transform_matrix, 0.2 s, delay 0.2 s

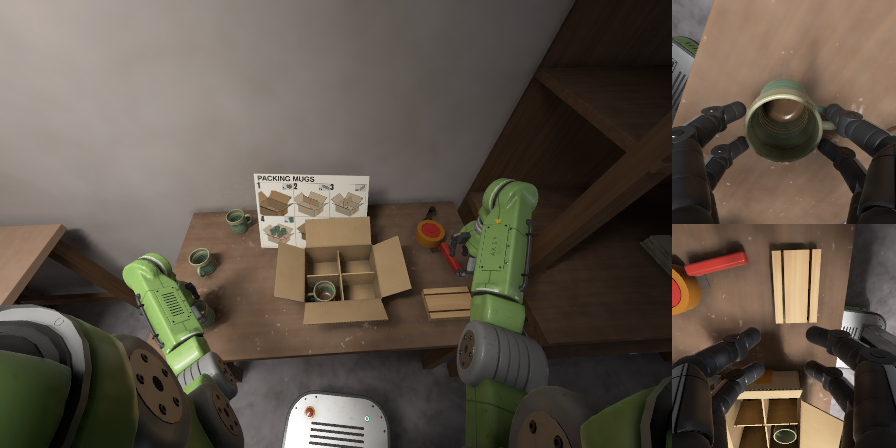R 499 -315 259, 0 -1 -100, -99 -14 0, 39, tips 18 -28 147, 18 28 146, -18 28 146, -18 -28 146. L 354 475 87, 0 0 -100, 78 62 0, 70, tips 19 44 146, 18 -42 146, -18 -42 146, -18 41 146. Base. Head 5 52. Camera 108 7 895, 61 5 -79, 9 -100 0
right matrix: 0.141 -0.990 0.002 0.499 -0.990 -0.141 -0.007 -0.315 0.007 -0.001 -1.000 0.259; gripper: 0.039; thumb: 0.018 -0.028 0.147; index: 0.018 0.028 0.146; middle: -0.018 0.028 0.146; ring: -0.018 -0.028 0.146
left matrix: -0.625 0.781 -0.001 0.354 0.781 0.625 -0.004 0.475 -0.002 -0.003 -1.000 0.087; gripper: 0.070; thumb: 0.019 0.044 0.146; index: 0.018 -0.042 0.146; middle: -0.018 -0.042 0.146; ring: -0.018 0.041 0.146
base: 0.000 0.000 0.000
head: 0.087 0.907

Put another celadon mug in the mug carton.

right gripper: 0.040; middle: -0.018 0.027 0.146
left matrix: -0.625 0.780 0.002 0.355 0.780 0.625 -0.001 0.475 -0.002 0.001 -1.000 0.084; gripper: 0.059; thumb: 0.019 0.035 0.146; index: 0.018 -0.040 0.148; middle: -0.018 -0.040 0.147; ring: -0.018 0.038 0.146
head: 0.085 0.907
